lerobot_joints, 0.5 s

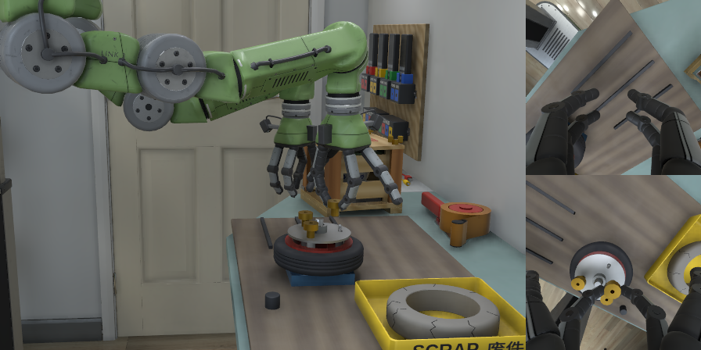R joints -21 -1 72 30 140 121 -142, 535 -16 157, 5 3 -100, 54 -84 0, 126, tips 19 -102 129, 18 103 128, -18 16 147, -18 -20 148. L joints 4 -7 43 75 56 -143 -84, 488 227 117, 0 0 -100, 72 69 0, 40, tips 18 28 147, 18 -28 146, -18 -28 146, -18 28 146. Torso joints 831. Base. Camera 275 -1089 442, 11 97 -22, 99 -11 1
{"right_j1.pos": -21.4, "right_j2.pos": -1.3, "right_j3.pos": 71.9, "right_j4.pos": 30.2, "right_j5.pos": 139.6, "right_j6.pos": 120.5, "right_j7.pos": -142.1, "right_grip.pos": 100, "right_thumb_x.pos": 18.6, "right_thumb_y.pos": -102.3, "right_thumb_z.pos": 129.1, "right_index_x.pos": 18.4, "right_index_y.pos": 103.5, "right_index_z.pos": 127.7, "right_middle_x.pos": -18.4, "right_middle_y.pos": 16.5, "right_middle_z.pos": 147.4, "right_ring_x.pos": -18.4, "right_ring_y.pos": -20.2, "right_ring_z.pos": 148.0, "left_j1.pos": 4.0, "left_j2.pos": -6.8, "left_j3.pos": 42.8, "left_j4.pos": 74.7, "left_j5.pos": 56.3, "left_j6.pos": -143.3, "left_j7.pos": -83.7, "left_grip.pos": 32, "left_thumb_x.pos": 18.4, "left_thumb_y.pos": 27.6, "left_thumb_z.pos": 146.9, "left_index_x.pos": 18.4, "left_index_y.pos": -28.1, "left_index_z.pos": 146.3, "left_middle_x.pos": -18.4, "left_middle_y.pos": -27.7, "left_middle_z.pos": 146.3, "left_ring_x.pos": -18.4, "left_ring_y.pos": 28.0, "left_ring_z.pos": 146.0, "t1.pos": 831.4, "forward.pos": 0.0, "left.pos": 0.0, "turn_left.pos": 0.0}

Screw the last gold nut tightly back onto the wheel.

{"right_j1.pos": -22.8, "right_j2.pos": 4.6, "right_j3.pos": 65.7, "right_j4.pos": 26.9, "right_j5.pos": 144.0, "right_j6.pos": 114.4, "right_j7.pos": -152.1, "right_grip.pos": 100, "right_thumb_x.pos": 18.6, "right_thumb_y.pos": -102.2, "right_thumb_z.pos": 129.3, "right_index_x.pos": 18.4, "right_index_y.pos": 103.5, "right_index_z.pos": 127.7, "right_middle_x.pos": -18.4, "right_middle_y.pos": 5.6, "right_middle_z.pos": 143.6, "right_ring_x.pos": -18.4, "right_ring_y.pos": -11.0, "right_ring_z.pos": 145.4, "left_j1.pos": 4.1, "left_j2.pos": -6.9, "left_j3.pos": 42.9, "left_j4.pos": 74.8, "left_j5.pos": 56.4, "left_j6.pos": -143.4, "left_j7.pos": -83.7, "left_grip.pos": 31, "left_thumb_x.pos": 18.4, "left_thumb_y.pos": 27.6, "left_thumb_z.pos": 146.9, "left_index_x.pos": 18.4, "left_index_y.pos": -27.7, "left_index_z.pos": 146.2, "left_middle_x.pos": -18.4, "left_middle_y.pos": -27.9, "left_middle_z.pos": 146.2, "left_ring_x.pos": -18.4, "left_ring_y.pos": 28.2, "left_ring_z.pos": 146.0, "t1.pos": 831.4, "forward.pos": 0.1, "left.pos": 0.1, "turn_left.pos": 0.0}
